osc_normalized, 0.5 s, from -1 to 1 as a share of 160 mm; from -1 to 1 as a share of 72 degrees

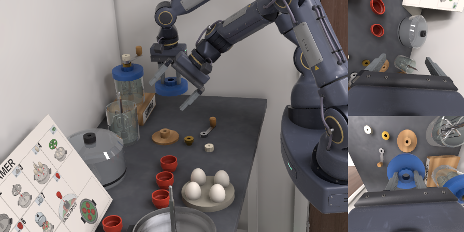R 487 -348 173, 0 0 -100, 97 -25 0, 42. L 497 -155 215, 72 10 -69, 70 -5 72, 110. Base. Camera 479 1388 951, 0 -89 -47, -100 3 -7

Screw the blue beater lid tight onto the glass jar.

[0.608, 0.246, 0.316, 0.001, 0.002, 0.172, 0.42, 0.162, -0.180, -0.294, 0.337, -0.125, -0.325, -1.00, 0.000, 0.000, 0.000]
